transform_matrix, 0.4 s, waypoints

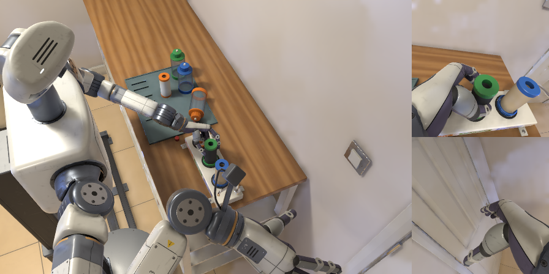R 435 -504 666, 88 0 -48, 6 -99 12, 96, tips 15 -12 123, 21 106 124, 4 106 125, -13 107 122, -28 104 102. L 500 78 117, 15 -75 -65, -98 -19 0, 43, tips 15 -17 124, 24 -75 125, 6 -76 125, -10 -42 56, -22 -42 51. Base. Camera 183 -637 1269, 23 54 -81, 93 -37 1
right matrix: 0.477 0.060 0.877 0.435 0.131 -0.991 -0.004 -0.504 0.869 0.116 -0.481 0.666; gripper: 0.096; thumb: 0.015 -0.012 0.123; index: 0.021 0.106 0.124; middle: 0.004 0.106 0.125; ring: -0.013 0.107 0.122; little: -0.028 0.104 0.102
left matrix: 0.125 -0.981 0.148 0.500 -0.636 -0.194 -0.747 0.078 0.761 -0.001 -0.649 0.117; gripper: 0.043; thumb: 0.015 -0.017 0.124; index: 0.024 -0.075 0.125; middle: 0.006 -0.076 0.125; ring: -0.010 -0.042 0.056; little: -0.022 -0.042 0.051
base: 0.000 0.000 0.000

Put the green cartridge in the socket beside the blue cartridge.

left matrix: 0.125 -0.981 0.148 0.500 -0.636 -0.194 -0.746 0.078 0.761 -0.001 -0.649 0.117; gripper: 0.054; thumb: 0.015 -0.011 0.125; index: 0.024 -0.081 0.125; middle: 0.006 -0.081 0.126; ring: -0.010 -0.041 0.056
